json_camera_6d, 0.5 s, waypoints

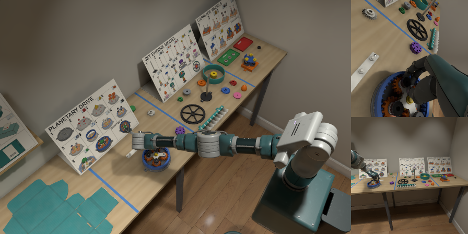R -99 158 1516, 1 62 79, 65 -60 46, 8, tips 7 38 122, 25 64 125, 6 57 122, -10 43 56, -22 42 51. Base. Camera 1351, 0 -61 -79
{"arm": {"position": [-0.099, 0.158, 1.516], "rotation": [-0.756, -0.512, 0.408, 0.654, -0.600, 0.461], "gripper": 0.008, "thumb": [0.007, 0.038, 0.122], "index": [0.025, 0.064, 0.125], "middle": [0.006, 0.057, 0.122], "ring": [-0.010, 0.043, 0.056], "little": [-0.022, 0.042, 0.051]}, "base": [0.000, 0.000, 0.000]}

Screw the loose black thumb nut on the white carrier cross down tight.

{"arm": {"position": [-0.102, 0.154, 1.515], "rotation": [-0.754, -0.518, 0.404, 0.657, -0.594, 0.464], "gripper": 0.010, "thumb": [0.006, 0.037, 0.122], "index": [0.024, 0.065, 0.125], "middle": [0.006, 0.058, 0.122], "ring": [-0.010, 0.043, 0.056], "little": [-0.022, 0.042, 0.051]}, "base": [0.000, 0.000, 0.000]}
